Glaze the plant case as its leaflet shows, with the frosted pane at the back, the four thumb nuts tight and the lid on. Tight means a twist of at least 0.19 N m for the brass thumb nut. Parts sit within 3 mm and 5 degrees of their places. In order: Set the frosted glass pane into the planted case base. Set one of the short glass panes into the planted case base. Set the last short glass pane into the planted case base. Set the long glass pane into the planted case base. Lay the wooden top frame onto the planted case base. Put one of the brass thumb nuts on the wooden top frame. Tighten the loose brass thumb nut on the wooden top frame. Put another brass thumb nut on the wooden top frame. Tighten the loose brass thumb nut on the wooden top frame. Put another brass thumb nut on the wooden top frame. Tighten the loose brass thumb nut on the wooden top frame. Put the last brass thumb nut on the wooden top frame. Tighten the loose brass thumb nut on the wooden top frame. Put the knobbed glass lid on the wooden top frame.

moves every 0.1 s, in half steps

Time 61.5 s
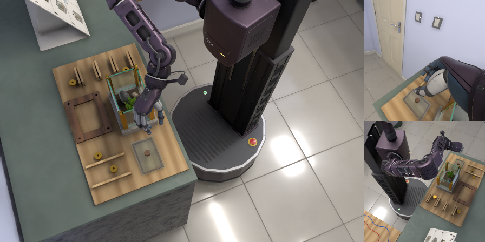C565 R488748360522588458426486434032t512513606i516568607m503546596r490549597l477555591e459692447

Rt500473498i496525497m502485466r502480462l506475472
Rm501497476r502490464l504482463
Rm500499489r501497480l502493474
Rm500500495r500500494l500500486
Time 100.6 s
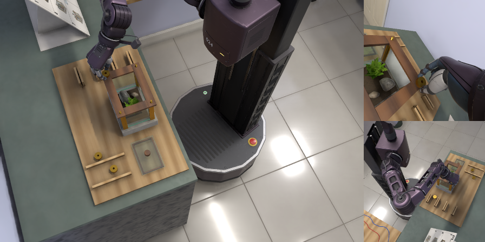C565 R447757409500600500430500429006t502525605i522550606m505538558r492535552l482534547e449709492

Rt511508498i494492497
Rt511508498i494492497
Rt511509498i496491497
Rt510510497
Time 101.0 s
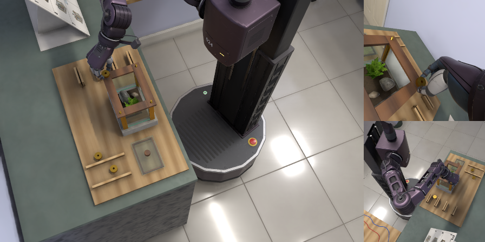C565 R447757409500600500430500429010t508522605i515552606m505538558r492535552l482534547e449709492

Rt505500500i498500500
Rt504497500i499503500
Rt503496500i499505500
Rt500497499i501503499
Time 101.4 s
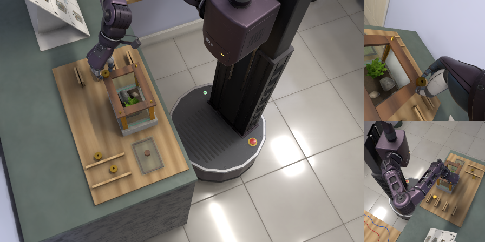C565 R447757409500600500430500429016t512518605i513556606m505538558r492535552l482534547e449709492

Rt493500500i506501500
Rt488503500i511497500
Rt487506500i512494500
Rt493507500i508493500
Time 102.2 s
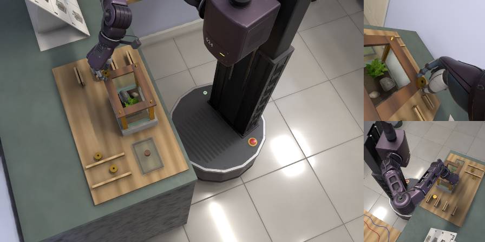C565 R447757409500600500430500429004t500527605i524549606m505538558r492535552l482534547e449709492

hold
Rt510506499i495492497
Rt510507499i495492497
Rt511507498i494492496
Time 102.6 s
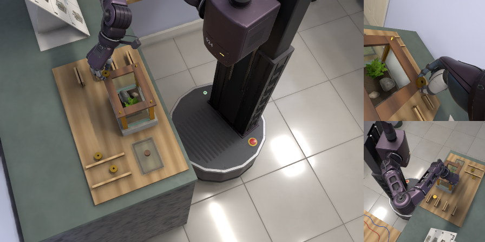C565 R447757409500600500430500429007t503525605i521550606m505538558r492535552l482534547e448710492

Rt511508498
Rt511509497i496491496
Ri497490497
Rt508511497i498490497
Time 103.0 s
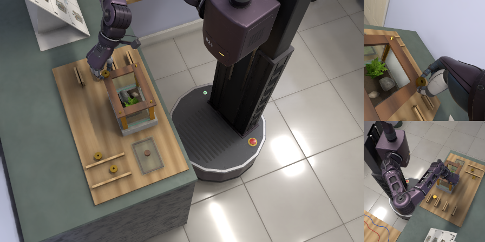C565 R447757409500600500430500429011t509522604i515553606m505538558r492535552l482534547e448710492

Rt504499500i498502500
Rt503496500i499504500
Rt502496500i500504500
Rt496498500i504502500
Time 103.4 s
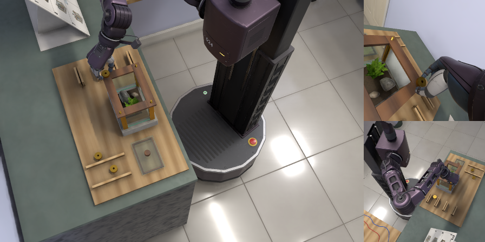C565 R447757409500600500430500429016t512518604i513556606m505538558r492535552l482534547e448709492

Rt490501500i510499500
Rt487505500i513495500
Rt490507500i510493500
Rt497508500i503493499
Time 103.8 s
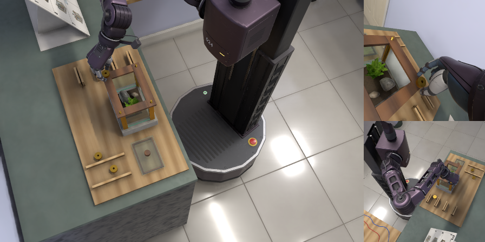C565 R447757409500600500430500429010t499522605i527552606m505538558r492535552l482534547e449709492

Rt504510500i496491498
Rt508511499i493489497
Rt509507500i494491498
Rt509506499i495492497
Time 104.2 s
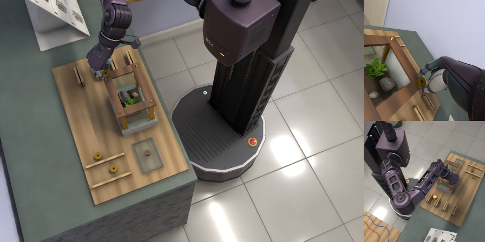C565 R447757409500600500430500429005t501526605i523549606m505538558r492535552l482534547e448709492

Rt509506499
Rt510507498i495492496
Rt511507498i495492496
Ri494492497
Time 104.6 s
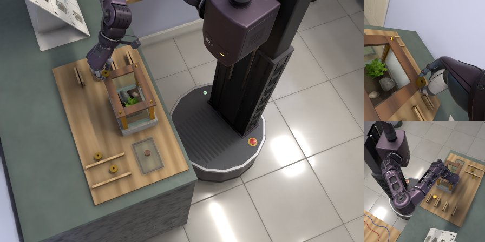C565 R447757409500600500430500429008t504524604i519551606m505538558r492535552l482534547e449710492

Rt511509498i495491497
Ri496491497
Rt509510497
Rt504499500i498500500
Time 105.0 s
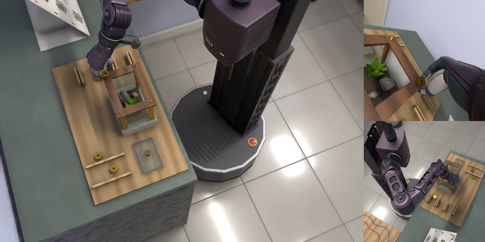C565 R447757409500600500430500429011t510522605i513553606m505538558r492535552l482534547e448710492

Rt504497500i499503500
Rt502496500i499504500
Rt499497500i502503500
Rt492500500i508501500
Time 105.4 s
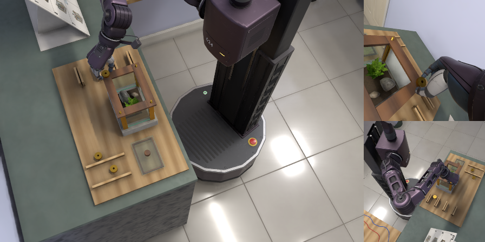C565 R447757409500600500430500429017t511517605i514557606m505538558r492535552l482534547e448709492

Rt487504500i512497500
Rt488507500i512494500
Rt494508499i506493499
Rt502509499i499491498
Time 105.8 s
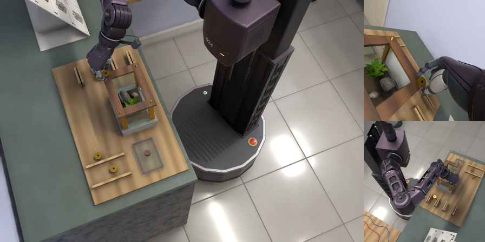C565 R447757409500600500430500429007t499524605i526550606m505538558r492535552l482534547e449709492

Rt507510499i494489497
Rt508510499i494489497
Rt509506500i495492498
Ri495492497
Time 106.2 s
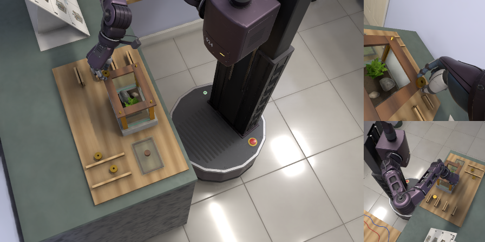C565 R447757409500600500430500429004t501526604i524549606m505538558r492535552l482534547e449709492

Rt510506499i494492497
Rt510506499i494492497
Rt511507498i494492496
Rt511508498i495492496
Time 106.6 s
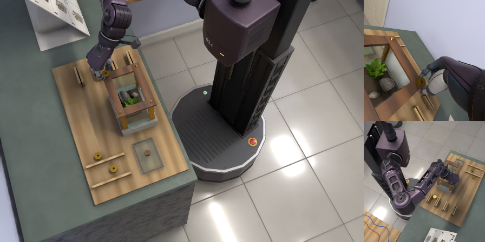C565 R447757409500600500430500429009t505523605i518552606m505538558r492535552l482534547e449709492

Rt511509497i496491496
hold
Rt508511497i499490497
Rt504498500i499502500
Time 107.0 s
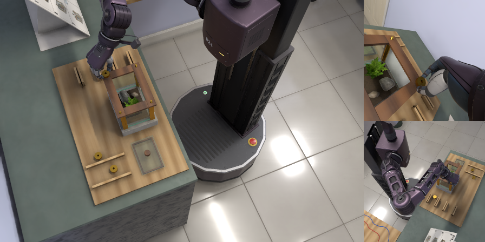C565 R447757409500600500430500429011t510522604i513553605m505538558r492535552l482534547e448710492

Rt503495500i499505500
Rt501496500i501504500
Rt495498500i505502500
Rt489502500i510498500
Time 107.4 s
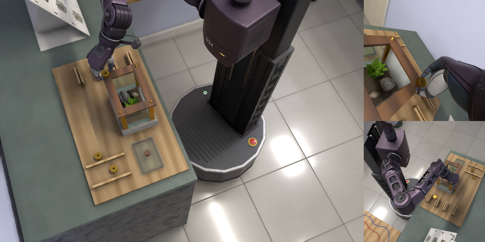C565 R447757409500600500430500429017t511517604i514557606m505538558r492535552l482534547e448709492

Rt487506500i512495500
Rt491507500i509493500
Rt498509500i502492499
Rt505510500i496490498
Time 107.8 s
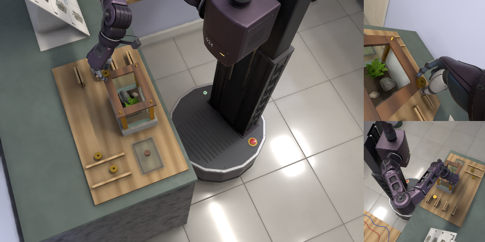C565 R447757409500600500430500429005t499526605i526549605m505538558r492535552l482534547e449709492

Rt509511499i494489497
Rt510507500i495492498
Rt509506499i495492497
Rt509506499i494492497
Rt510506499
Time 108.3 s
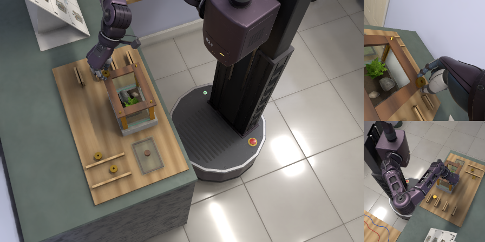C565 R447757409500600500430500429005t502526605i523550606m505538558r492535552l482534547e449709492

Rt510507498i494492496
Rt511508498i494492497
Rt511508498
Rt510509498i496491497
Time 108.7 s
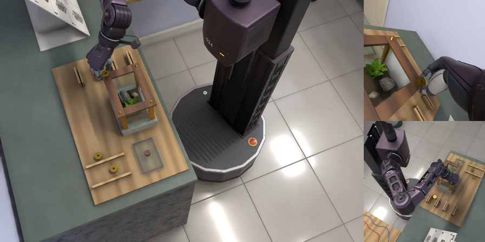C565 R447757409500600500430500429010t507523605i516552606m505538558r492535552l482534547e448710492

Rt509510497
Rt505499500i498501500
Rt503496500i499504500
Rt502496500i500504500
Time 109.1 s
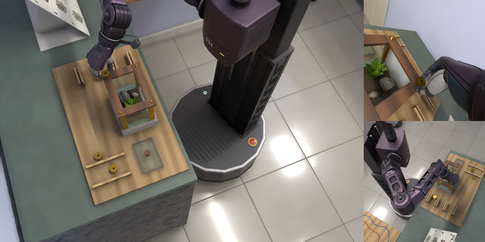C565 R447757409500600500430500429014t511520605i512555606m505538558r492535552l482534547e449710492

Rt498497500i504503500
Rt491501500i509500500
Rt487504500i512496500
Rt488507500i511494500
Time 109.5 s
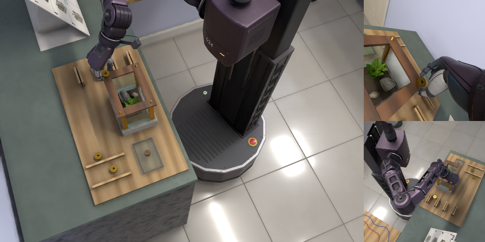C565 R447757409500600500430500429015t504519605i521556606m505538558r492535552l482534547e449709492

Rt496508500i505493499
Rt503510499i498491498
Rt508511499i494489497
Rt509507500i494491498
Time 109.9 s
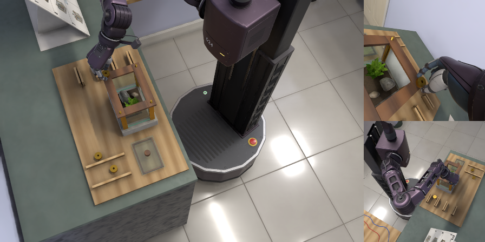C565 R447757409500600500430500429003t500527605i525549605m505538558r492535552l482534547e449709492

Rt509506500
Ri495492497
Rt510506498i495492496
Rt510507498i494492496
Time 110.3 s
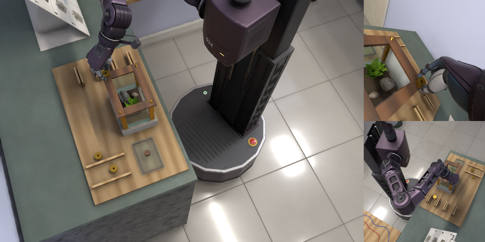C565 R447757409500600500430500429005t502526605i523550606m505538558r492535552l482534547e448709492

Rt511507497i494492496
Rt510508498i494491497
Rt510510497
hold
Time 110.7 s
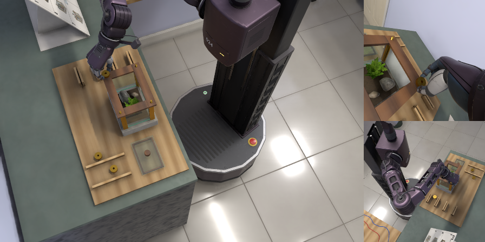C565 R447757409500600500430500429011t510522605i515553606m505538558r492535552l482534547e448710492

Rt504511497i500490497
Rt502506498i499495498
Rt502498499i499502499
Rt502496500i499505500
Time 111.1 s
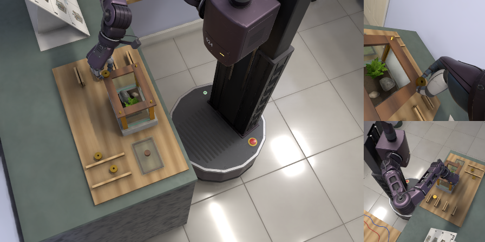C565 R447757409500600500430500429012t511521604i513553606m505538558r492535552l482534547e448710492

hold
Rt500498500
Rt499499500i501501500
hold
Rt500501500i500501500
Ri499502500m500500502r500500502l500500501
Rr500498503
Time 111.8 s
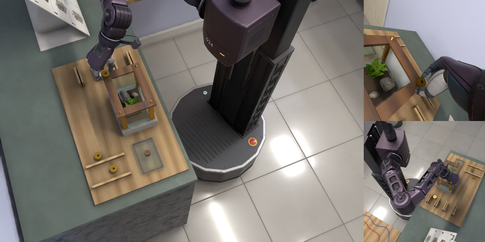C565 R447757409500600500430500429017t512518604i513558606m505538559r492535552l482534547e449709492

Rt500502500i499497499m500499504r500499503l501499503
Rt500505500i500493499
Ri500494500
Rt500499500i500496500
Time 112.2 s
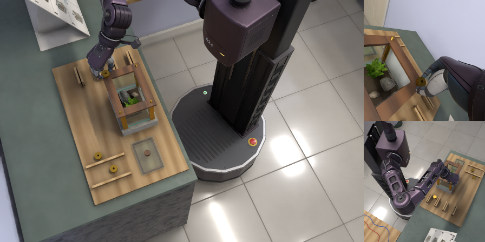C565 R447757409500600500430500429013t512520605i513554605m506537563r492534555l482533550e448709492

Rt500502500i500499500
Rt501507499i501494498m500500498r500500499l500500499
Rt501511498i501492498m500500497r500500497l500500498
Rt501510498i501493498
Rt501511498i501491498m500500497l501500498
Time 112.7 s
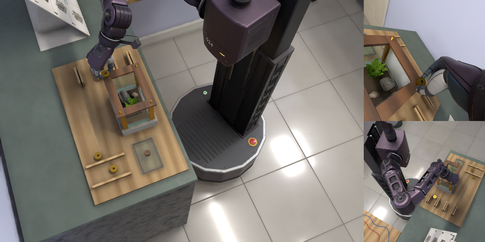C565 R447757409500600500430500429011t512521605i513553605m506537560r492534553l482533548e449709492

Rm500500497r500500498l501500498
Rr500500498
Rm500500497r500500498l500500498
hold
Rm500500497r500500498l500500498
hold
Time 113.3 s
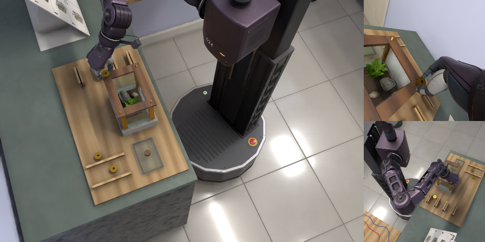C565 R447757409500600500430500429011t512521605i513553606m506537555r492533550l482533545e449709492

hold
Rm500501498r500501498l500501499
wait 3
Rt501507498i501493498m500500501r500500501l500500501
Rt500498500i500502500m500500502
Rt499495500i500505500r500499502l500499502
Rt495497500i504504500m500500502r500499502
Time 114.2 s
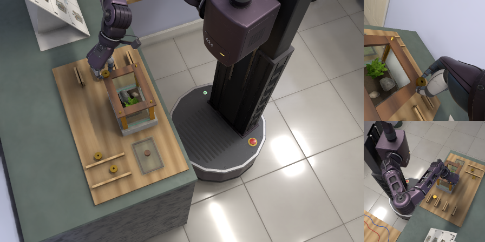C565 R447757409500600500430500429013t512520605i513554606m506538554r492534549l482534544e449709492

Rt490500500i510500500m500500502r500500502l501500502
Rt487505500i513495500r500500502
Rt489507500i511494500m500500502
Rt496508500i504492499l500500501
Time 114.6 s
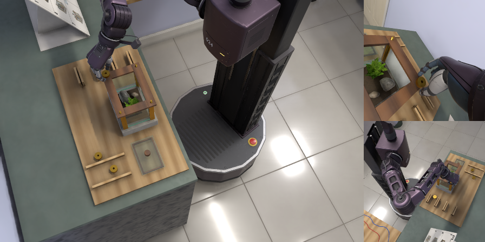C565 R447757409500600500430500429013t500520605i524554606m506538556r492534551l482534547e448709492

Rt504510500i497491499r500500501
Rt508511499i493489497
Rt509507500i494492498m500500501
Rt509505500l500500501
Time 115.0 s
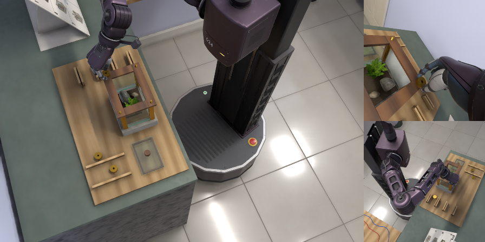C565 R447757409500600500430500429002t500528605i524548606m506538557r492533552l482534547e449709492

Ri495493497r500500501
Rt510506499i495493497
Rt510506498i494493496
Rt510507498i494493497
